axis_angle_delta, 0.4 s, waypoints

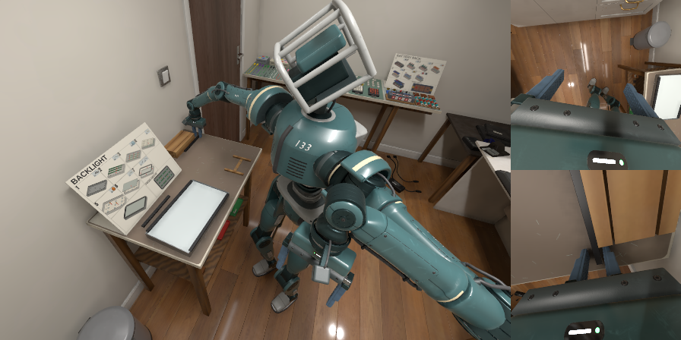R 190 -768 20, 0 0 -100, 66 -75 0, 26. L 302 330 386, 22 10 -97, 38 -92 0, 110. Base. Camera 512 431 884, -39 -61 -69, -87 49 5

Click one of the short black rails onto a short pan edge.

right position: 0.0 0.0 -0.7; rotation: 0.98 0.18 -0.01 0.2
left position: 0.0 0.0 0.0
